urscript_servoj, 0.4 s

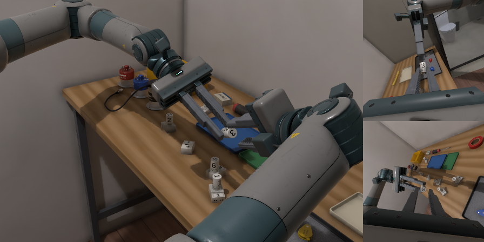R joints 80 -1 -59 53 -63 81 3, 646 219 1025, -38 78 -49, 54 -24 -81, 33. L joints 85 78 -86 125 -100 26 -12, 617 270 1000, 65 -62 -44, -76 -57 -32, 20. Torso joints 614. Camera 584 -402 1392, -7 87 -49, 100 8 1
servoj([1.3897, -0.0208, -1.0222, 0.9209, -1.1023, 1.4217, 0.0563]) # right
rq_move(188) # right
servoj([1.4786, 1.3593, -1.5002, 2.1830, -1.7379, 0.4569, -0.2172]) # left
rq_move(216) # left
set_torso([0.614])

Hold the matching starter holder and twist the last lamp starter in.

servoj([1.3905, -0.0217, -1.0225, 0.9190, -1.1019, 1.4233, 0.0570]) # right
servoj([1.4750, 1.3587, -1.5001, 2.1859, -1.7486, 0.4558, -0.2089]) # left
rq_move(255) # left
